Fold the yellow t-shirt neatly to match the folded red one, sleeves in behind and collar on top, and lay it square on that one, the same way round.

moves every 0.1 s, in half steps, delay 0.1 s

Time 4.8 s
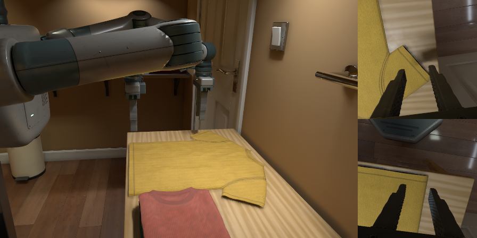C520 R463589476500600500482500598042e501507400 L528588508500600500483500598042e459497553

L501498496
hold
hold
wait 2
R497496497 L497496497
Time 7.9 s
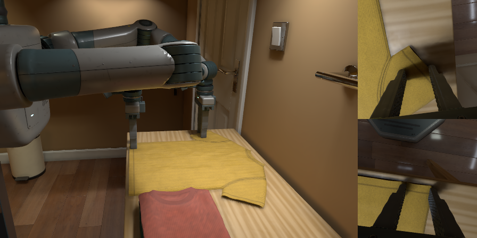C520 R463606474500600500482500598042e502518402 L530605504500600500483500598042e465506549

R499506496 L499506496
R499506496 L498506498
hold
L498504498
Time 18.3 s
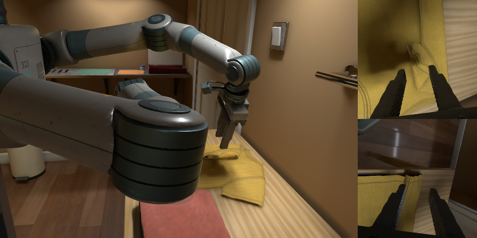C520 R469587445488575565487433573043e497530319 L540586447493593537484463591042e486503481

R510490453 L461494517493500497500
R512490444 L452494517491500498500
R519488436496500499500e459470433 L447492518489500498500
R523488429489500498500 L440492517487500499500
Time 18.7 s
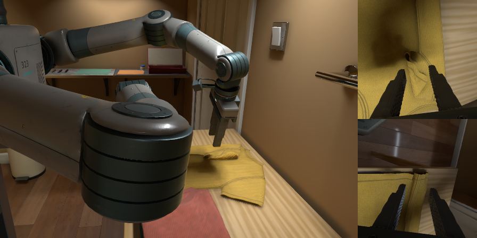C520 R471586436488575566487433573043e492529311 L534586449495594533484467593042e485500489

R528486422483500498500 L436492514485500499500e486472569
R533486417479500496500 L429494512485500499500
R540486413476500495500 L424494507485500499500
R546486412474500495500 L418494502485500499500
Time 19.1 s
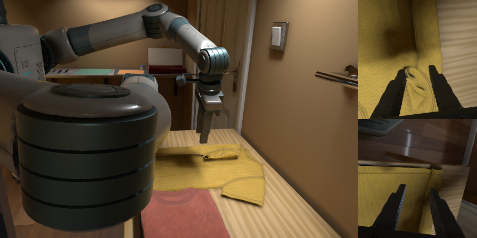C520 R477584422489581558486441579043e485522300 L522585451496597525483474595042e482494501

R556486412472500496500 L415494496484500500500
R563488412471500496500e480466482 L414496490483500498500
R572488417470500494500 L415496484481500498500
R580490419470500494494 L413498478481498498500
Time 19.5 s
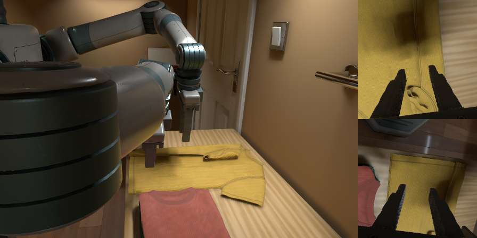C520 R487582407492589545485455588043e479516294 L508584450498599516483484597042e479491513

R588492425470500494500 L415500469482498500500e488496529
R596494432470502494494 L418504461484500500500e493496516
R602498441470502494500 L422506454484500500500e498498500
R606500452468500493500 L425506449485500499500e504502489
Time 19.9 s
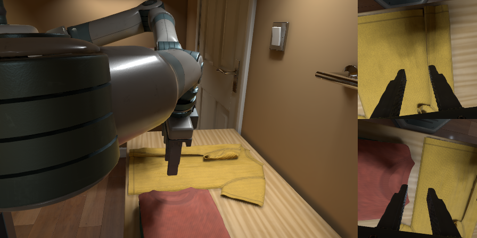C520 R503581394494596529484471594036e478512294 L494585444500600505483495598042e476489518

R609504464468500493500 L432508443
R611506476470500492500e552478570 L439510438
R610510488472500494500e554480576 L449512435
R608514497474500493500 L454514432
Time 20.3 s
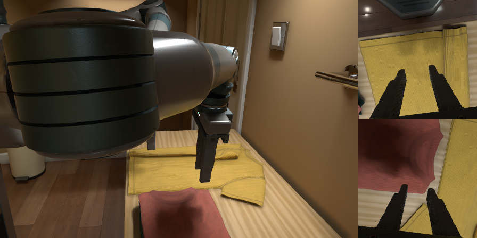C520 R522582387497599512483488598036e485509302 L482586433500600500483500598042e478489514

R601518511480500494500 L463514432
R595522520487502495500 L469514435
R584524529 L478514437
R575526533 L483514440
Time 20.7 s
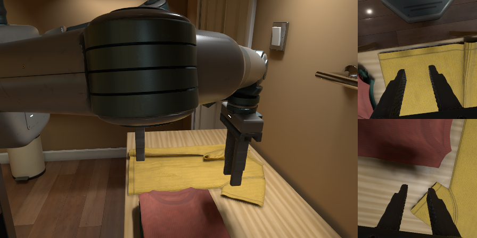C520 R539585389499600501483499599036e493507316 L477589422500600501483499598042e481490501

R563528537 L488512445
R554528539 L491512451
R541526538 L494510456
R531520536 L496508464
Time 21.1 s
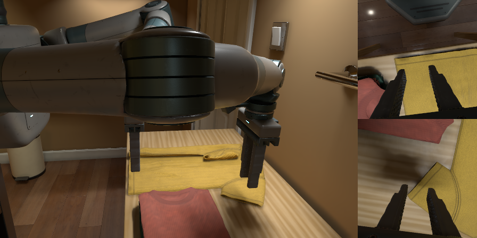C520 R551590395499600500484500599036e499511326 L475592412500600501483499598042e483492491

R518514525 L497504478
L498502490
hold
hold
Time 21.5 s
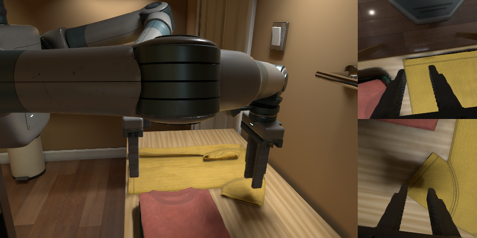C520 R554593399500600500483500599036e502513332 L475593408500600500483500598042e483494486

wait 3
R498496500
hold
hold
R498506502e504502509 L498508500
R498516502e504506509 L498518500
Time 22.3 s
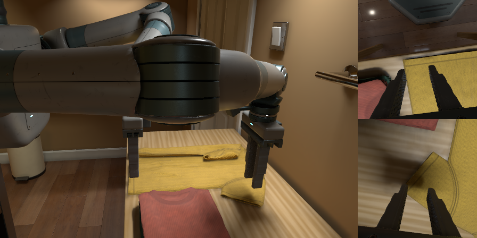C520 R554593398500600500484500599036e501513332 L475593408500600500483500598042e483494486

R498528502500498500500 L498530498e505514493
R498536502 L498536498e506520490
R498540502 L498538498
R497540503 L498540500
